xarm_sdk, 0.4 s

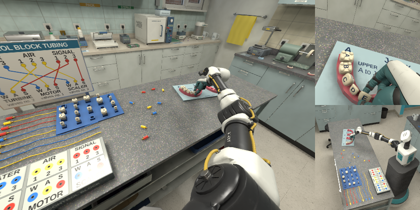R 389 -795 925, 18 20 -96, 72 -70 -1, 5, tips 16 32 124, 16 58 125, 7 46 63, -10 43 56, -22 42 51. Base. Head -46 35. Camera 97 -69 1385, 51 -58 -63, -71 -70 6
arm.set_servo_cartesian([388.9, -795.3, 924.8, -179.4, -15.4, 45.6])
arm.set_gripper_position(43)
arm.move_thumb(16.0, 31.9, 124.3)
arm.move_index(15.8, 57.9, 125.4)
arm.move_middle(6.8, 45.5, 62.9)
arm.move_ring(-10.5, 42.9, 56.1)
arm.move_little(-22.3, 41.5, 50.6)
base.move(0.0, 0.0, 0.0)
head.move(-45.8, 35.4)

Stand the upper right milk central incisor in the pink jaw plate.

arm.set_servo_cartesian([388.1, -795.7, 925.7, -179.4, -15.3, 45.6])
arm.set_gripper_position(0)
arm.move_thumb(16.0, 32.9, 124.3)
arm.move_index(15.8, 57.0, 125.4)
arm.move_middle(6.8, 45.1, 63.0)
arm.move_ring(-10.7, 43.1, 56.1)
arm.move_little(-22.0, 41.5, 50.4)
